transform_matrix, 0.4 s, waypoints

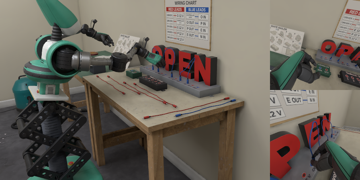R 762 -59 120, 64 20 -74, 33 -94 3, 0, tips 15 37 124, 16 59 125, 6 45 63, -10 43 56, -22 42 51. L 524 275 252, 35 -62 -71, -87 -49 0, 11, tips 15 -28 125, 15 -66 126, 7 -43 74, -10 -40 66, -21 -39 59. Base. Camera -256 -1699 578, 41 86 -31, 89 -45 -6
right matrix: 0.694 0.331 0.640 0.762 0.263 -0.943 0.203 -0.059 0.671 0.028 -0.741 0.120; gripper: 0.000; thumb: 0.015 0.037 0.124; index: 0.016 0.059 0.125; middle: 0.006 0.045 0.063; ring: -0.010 0.043 0.056; little: -0.022 0.042 0.051
left matrix: 0.347 -0.872 0.345 0.524 -0.617 -0.489 -0.616 0.275 0.706 0.001 -0.708 0.252; gripper: 0.011; thumb: 0.015 -0.028 0.125; index: 0.015 -0.066 0.126; middle: 0.007 -0.043 0.074; ring: -0.010 -0.040 0.066; little: -0.021 -0.039 0.059
base: 0.000 0.000 0.000

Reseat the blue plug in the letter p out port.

right matrix: 0.719 0.331 0.611 0.781 0.236 -0.943 0.233 -0.054 0.654 -0.023 -0.756 0.083; thumb: 0.016 0.049 0.120; index: 0.018 0.046 0.121; middle: 0.006 0.045 0.062; ring: -0.011 0.043 0.056; little: -0.021 0.041 0.051
left matrix: 0.346 -0.872 0.345 0.524 -0.617 -0.489 -0.617 0.275 0.707 0.001 -0.707 0.252; middle: 0.006 -0.043 0.074
